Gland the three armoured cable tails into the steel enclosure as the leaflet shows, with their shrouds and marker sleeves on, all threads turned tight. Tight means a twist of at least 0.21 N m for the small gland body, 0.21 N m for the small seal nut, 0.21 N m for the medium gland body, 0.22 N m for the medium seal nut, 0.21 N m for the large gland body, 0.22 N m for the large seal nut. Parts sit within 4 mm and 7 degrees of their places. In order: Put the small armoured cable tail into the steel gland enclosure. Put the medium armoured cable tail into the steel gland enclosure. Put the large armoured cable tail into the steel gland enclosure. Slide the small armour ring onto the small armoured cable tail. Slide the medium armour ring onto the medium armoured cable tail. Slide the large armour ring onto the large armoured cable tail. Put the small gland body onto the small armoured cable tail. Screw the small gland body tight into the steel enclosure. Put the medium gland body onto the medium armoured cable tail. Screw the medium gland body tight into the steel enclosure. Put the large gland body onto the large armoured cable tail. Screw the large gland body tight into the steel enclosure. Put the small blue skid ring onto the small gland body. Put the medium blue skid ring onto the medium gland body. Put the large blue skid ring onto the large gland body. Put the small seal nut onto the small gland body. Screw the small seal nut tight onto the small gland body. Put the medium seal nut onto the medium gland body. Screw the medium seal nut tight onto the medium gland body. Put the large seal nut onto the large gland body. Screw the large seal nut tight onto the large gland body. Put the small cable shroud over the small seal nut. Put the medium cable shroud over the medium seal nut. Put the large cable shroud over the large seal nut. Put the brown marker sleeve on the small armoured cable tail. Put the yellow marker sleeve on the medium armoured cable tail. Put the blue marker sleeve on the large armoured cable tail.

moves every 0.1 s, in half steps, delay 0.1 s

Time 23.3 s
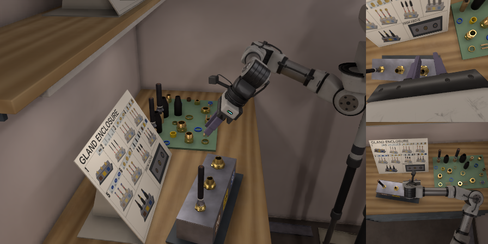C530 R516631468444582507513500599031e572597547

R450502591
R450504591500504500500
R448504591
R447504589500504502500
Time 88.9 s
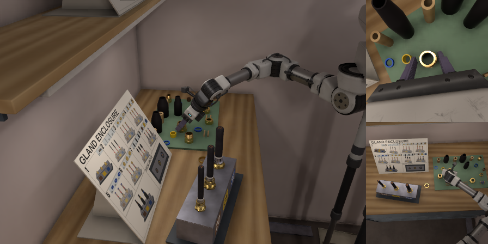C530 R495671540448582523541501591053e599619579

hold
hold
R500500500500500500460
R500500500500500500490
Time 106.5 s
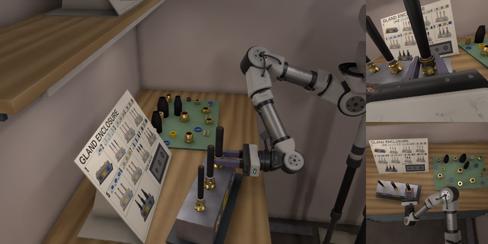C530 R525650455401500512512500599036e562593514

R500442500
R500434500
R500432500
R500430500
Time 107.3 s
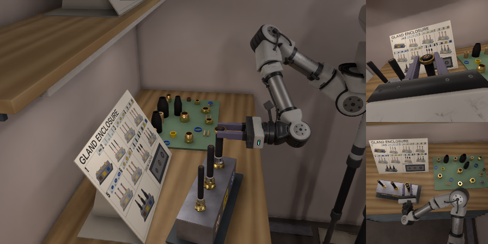C530 R525623455401500512512500599036e571577524

R500442500506500501500e511498526
R502464500542500496500e505500515
R500490500581500489500e499506506
R498500500601500485500e500502500
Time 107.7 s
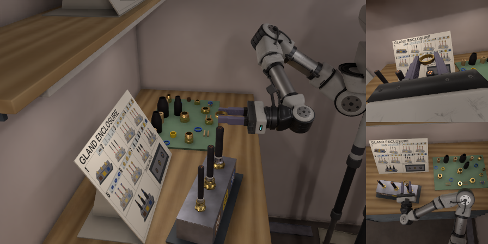C530 R525612455401500512512487598036e573578530

R500500500603500487500e502496498
R500498500603500487500e500498500
R500500500605500485500e500502500
R500502500605500485500e502500500
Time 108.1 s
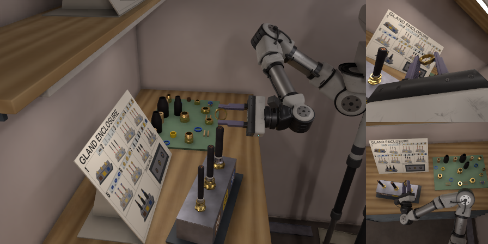C530 R525612455401500512508422562036e573578530

R500500500603500487500e498504500
R500500500603500487500e496504503
R500500500605500485500e500498500
R500500500605500485500e504494499
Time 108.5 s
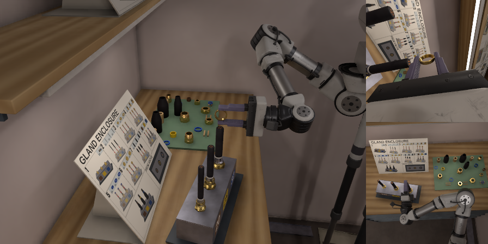C530 R525612455401500512499401489036e573578530

R500500500605500485500e500500502
R500500500605500485500e500502500
R500500500603500487500e498504500
R500500500603500487500e498504500
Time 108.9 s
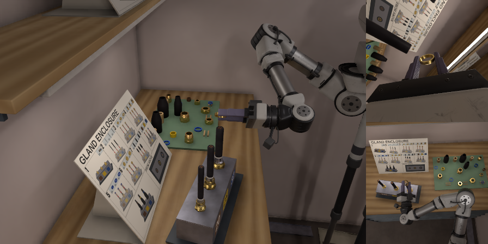C530 R525612455401501512490438422036e573578530

R500502500597500486500e500498500
R500516500561500487500
R500530500522500488500
R500534500502500489500
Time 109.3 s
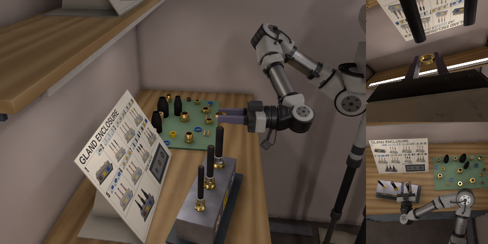C530 R525613455401501513487498401036e573578530

R500532500498500490500e489520504
R500524500499500492500
R500516500
hold
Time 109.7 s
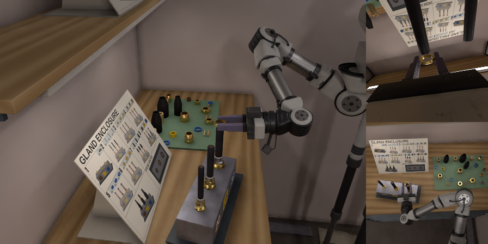C530 R525620455401508513487500401036e571581530

R500502500
hold
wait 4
R500502500
R500506500
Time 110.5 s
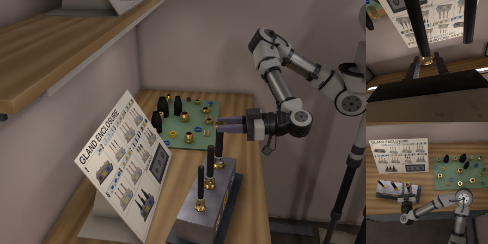C530 R525621455401509513487500401036e571581530

R500512500
R500516500
R500520500
R500524500
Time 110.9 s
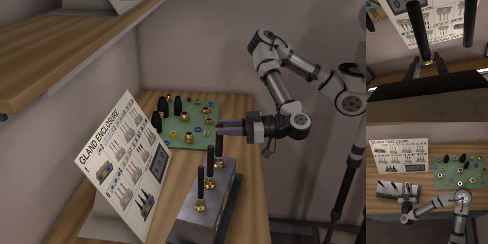C530 R525623455401509513487500401036e570582529

R502536500
R502550498
R500562498
R498568500e477542488
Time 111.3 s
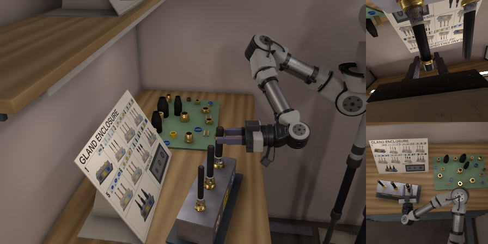C530 R525632455401509513487500401036e567586527

R500568502e481534483
R500564500e486512470
R500552500e489506474
R500538500
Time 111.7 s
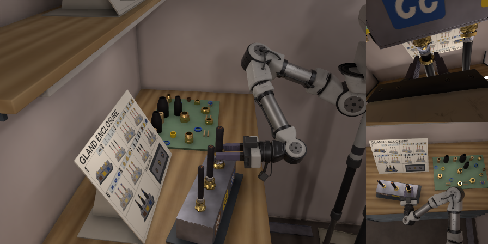C530 R525646455401508512487500401036e563593521

R500526500500500498500
R500518500
R500510500
hold
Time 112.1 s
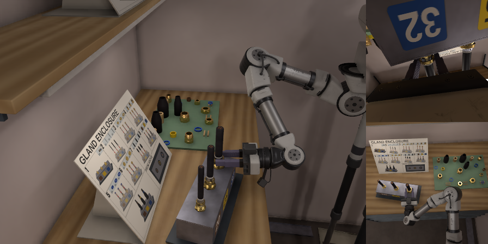C530 R525652455401509513487499401036e562595519

R500502500
hold
hold
hold
R500500500500500500513
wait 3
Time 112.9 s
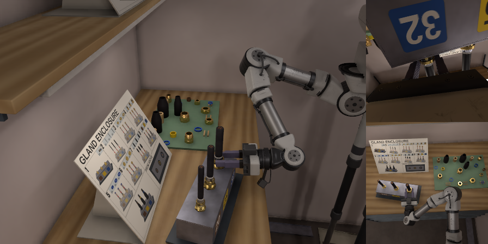C530 R525652455401509513487499401036e562596519

hold
hold
R506500499
R518498499500500498500e502488489
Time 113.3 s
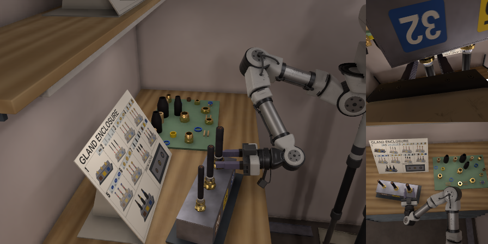C530 R525652455401509513487500401049e562596519

R530494497499500492500e506474489
R538488495499500484500e511466496
R536480495498500476500
R532468496497500470500e519474539
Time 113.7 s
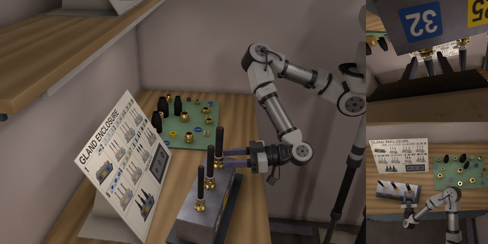C530 R531650454402518512488500401049e563591517

R530456495494500469500e520484553
R528446495494500469500e522482553
R522444498496500466500e525482546
R510448500495500464500e525486546
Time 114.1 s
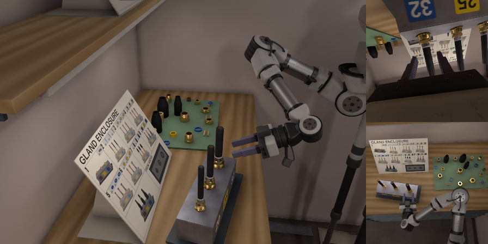C530 R538640453409540511488500401049e567587527

R504464499475512474500
R500484498442534494500e493528520
R498498498422550508500e483544505
R498502500415556512500e486538501
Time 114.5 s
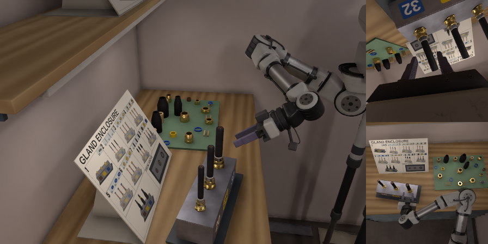C530 R539634453417555510472474408049e569588534

R500502500413558512500e492520499
R500500500413558512500e499502496
R500500500413558512500e498506500
R500500500413558512500e498506500
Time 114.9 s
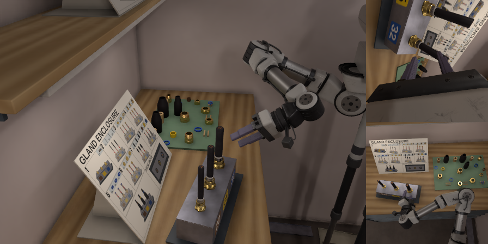C530 R538634453417555510446426461049e567593534

R500500500413558512500e500500498
R500500500413558512500e502492500
R500500500413558512500e502494500
R500500500413558512500e498504500
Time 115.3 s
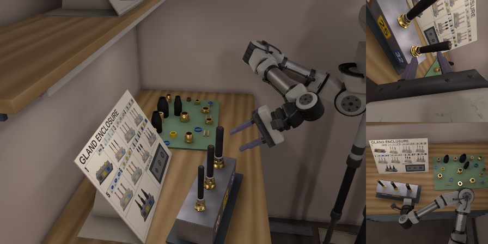C530 R538634453417555510452420537049e567593534

R500500500413558512500e498506500
R500500500413558512500e500500500
R500500500413558512500e500500498
R500500500413558512500e500498500
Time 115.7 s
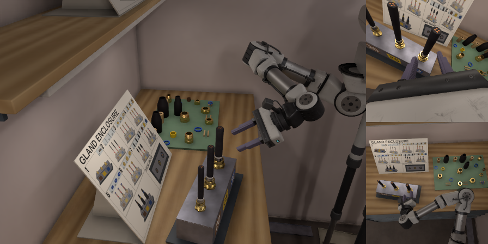C530 R538634453417555510486462592049e567594534

R500500500432544508500
R500500500468522504500
R500500500492506501500
hold
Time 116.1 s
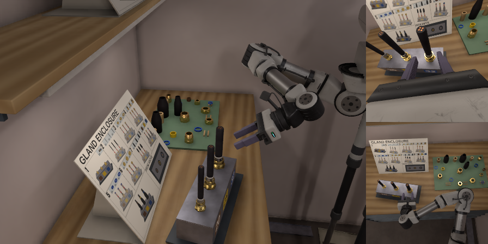C530 R538634453417555510512500599049e567595534

hold
R493502528
R486504557500502498490
R481506583
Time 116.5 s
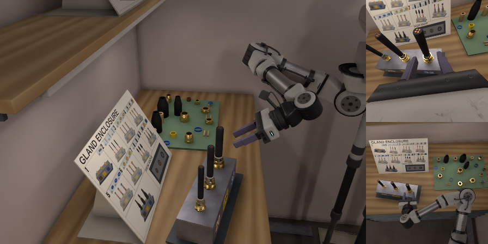C530 R537634457417555511513500599049e567596536

R475508598499502496500
R472510605
R471510605500502498500
R471512605500504498500
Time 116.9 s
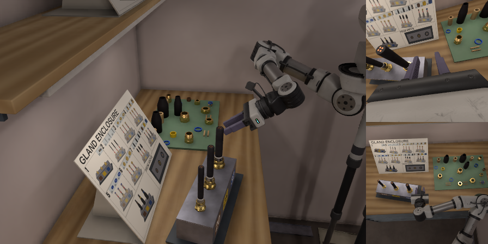C530 R532636478418556511514500599039e579599558

R471512605
R470512603500502498500e591522573
R470512603500502498500e591522565
R470512603500502498500e587524553
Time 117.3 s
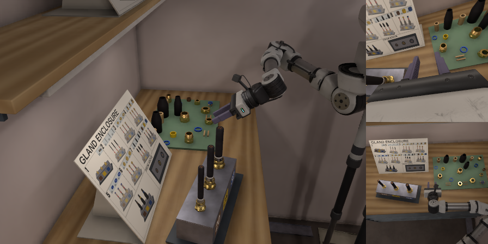C530 R525639500419558513516500599039e598605576

R471512605500502498500
R471512605500502498500
R470512603500502498500
R470514603500502498500
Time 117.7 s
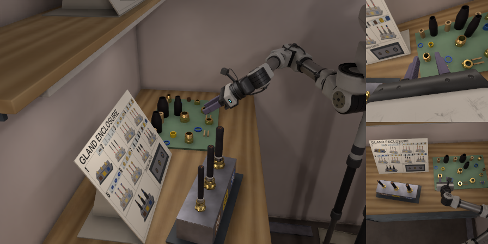C530 R519641522421559514517500598039e616611586

R470512603500502498500e556512516
R472512603500502498500
R472512605500504498500
R471512605
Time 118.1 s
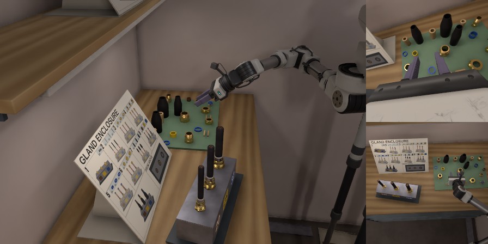C530 R512644544422561515519500598039e628614590

R470512603500502498500
R470512603500502498500
R470512603500502498500e511504502
R470512603500502498500e500500500
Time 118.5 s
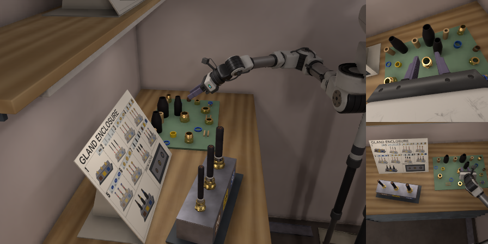C530 R505646567423562516520500598039e633617591

R470512603500504498500e494502499
R468514601499504496500
R464518600499506494500
R454524594498512488500
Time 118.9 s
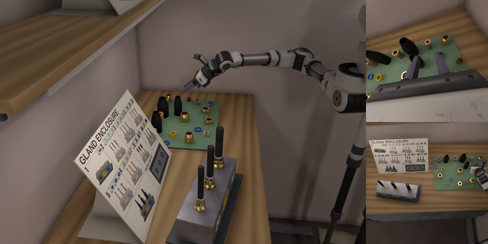C530 R498649589425564517523501597039e631618591

R445530585495518485500
R440536570492522479500
R439538554492524477500
R446532536492522477500
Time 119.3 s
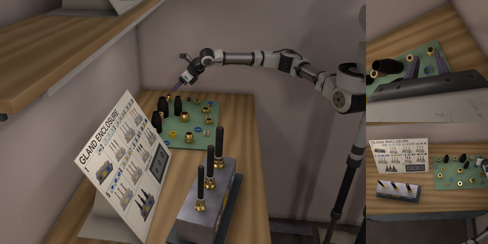C530 R486657606437575522535502594039e615618587

R459526520492520481500
R477514508
R492504501
R500500500502502500500
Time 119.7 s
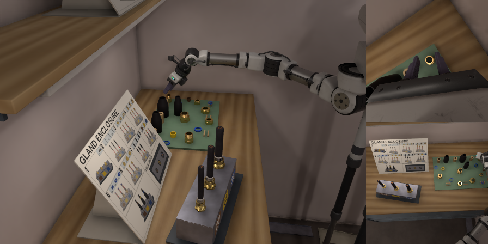C530 R478662610448582525545502589039e597618577

hold
hold
hold
hold
R500518500
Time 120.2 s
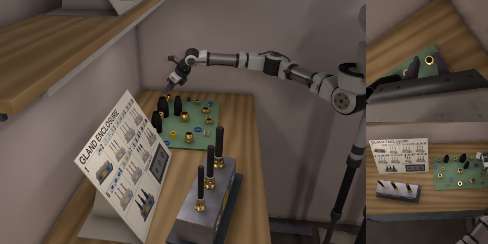C530 R478662610448582526546501589039e597618577

R500536500
R500542500
R500538500
R500528500
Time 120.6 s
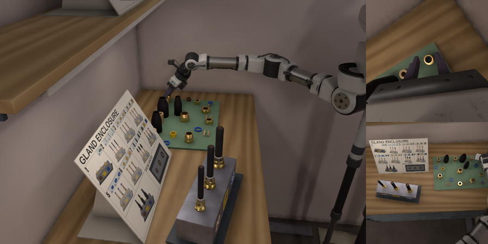C530 R478667610448582526546501589039e597620577

R500516500
hold
hold
R500500500500500500461
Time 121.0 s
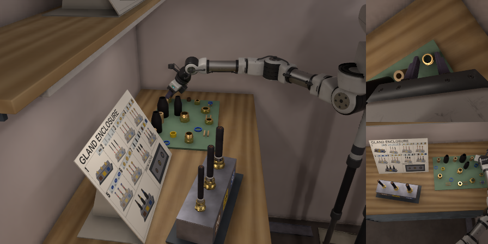C530 R478671610448582526546501589039e597622577

hold
hold
hold
hold
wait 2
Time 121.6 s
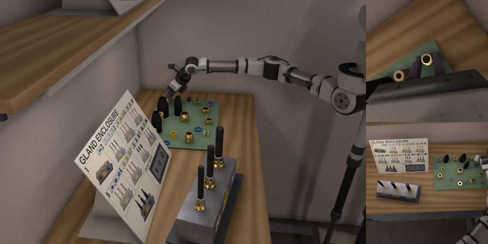C530 R478671610448582526546501589027e597622577

hold
R505478485
R513454469
R520430454500498498500
R522422441498496498500
